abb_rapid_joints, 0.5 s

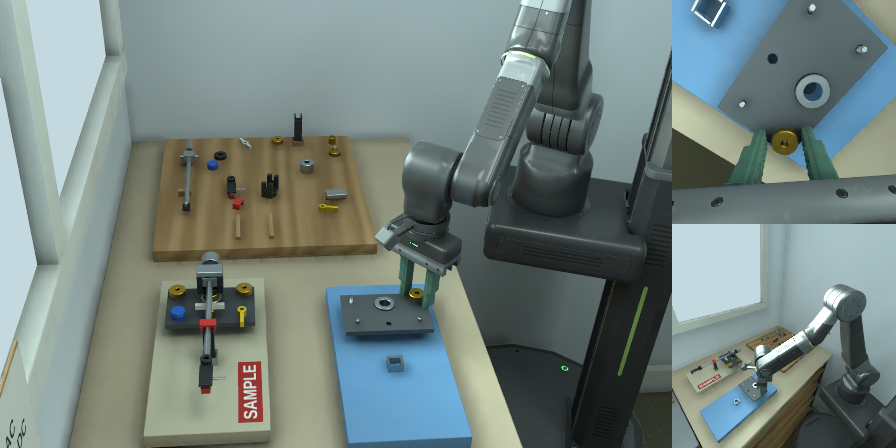R joints -74 40 88 0 52 12, 258 458 70, 0 0 -100, 89 -46 1, 34. Torso joints 462. Base. Camera 162 1512 888, 18 -81 -55, -97 -24 4
MoveAbsJ [-74.2,40.1,87.7,-0.3,52.3,11.8], vmax, fine, tool0;
g_MoveTo 33.9;
Set_torso [462.2];
Set_base [0.0,0.0,0.0];

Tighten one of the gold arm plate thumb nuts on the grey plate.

MoveAbsJ [-74.2,40.2,87.5,-0.4,52.4,-56.4], vmax, fine, tool0;
Set_base [-0.1,0.0,0.0];
